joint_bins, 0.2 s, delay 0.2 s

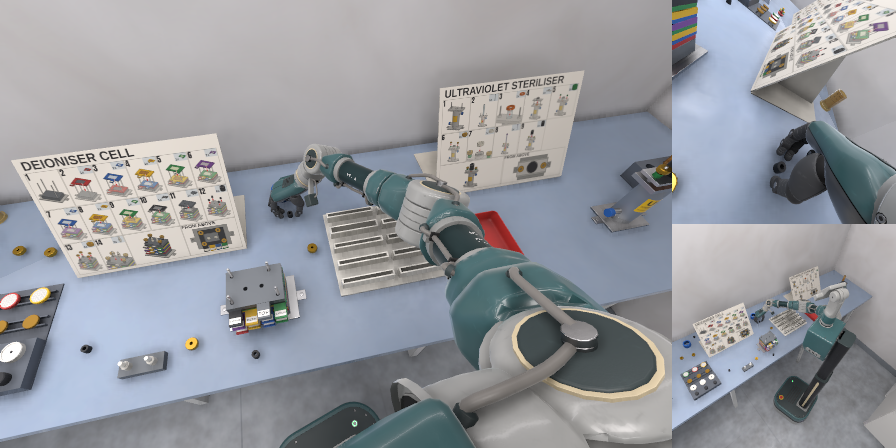R joints 52 27 -62 44 -86 50 117, 649 -154 15, 0 -1 -100, 51 86 -1, 30, tips 15 24 125, 24 69 125, 6 69 125, -10 40 66, -21 39 60. Torso joints 808. Base. Head -27 55. Camera 118 -36 718, 51 -26 -82, -45 -89 0

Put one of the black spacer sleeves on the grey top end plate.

128 128 128 128 128 128 128 63 128 133 128 128 123 127 129 124 128 128 128 128 128 128 128 128 128 128 128 128 128
